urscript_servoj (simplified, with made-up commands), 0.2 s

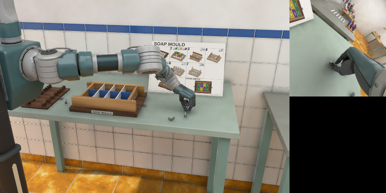R joints 94 55 -123 73 -124 69 -70, 597 -498 20, 3 -8 -100, 25 -96 8, 0, tips 15 37 125, 16 57 126, 6 44 74, -10 40 66, -22 39 60. Torso joints 704. Base. Camera -636 -881 669, 81 41 -42, 45 -89 -1
servoj([1.6348, 0.9643, -2.1533, 1.2810, -2.1646, 1.1992, -1.2203])
rq_move(255)
set_thumb([0.015, 0.037, 0.125])
set_index([0.016, 0.057, 0.126])
set_middle([0.006, 0.044, 0.074])
set_ring([-0.010, 0.040, 0.066])
set_little([-0.022, 0.039, 0.060])
set_torso([0.704])
set_base([0.000, 0.000, 0.0000])

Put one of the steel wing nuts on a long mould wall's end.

set_thumb([0.015, 0.043, 0.124])
set_index([0.017, 0.051, 0.125])
set_middle([0.006, 0.043, 0.074])
set_ring([-0.011, 0.040, 0.066])
set_little([-0.021, 0.039, 0.059])
set_base([0.000, 0.000, -0.0002])
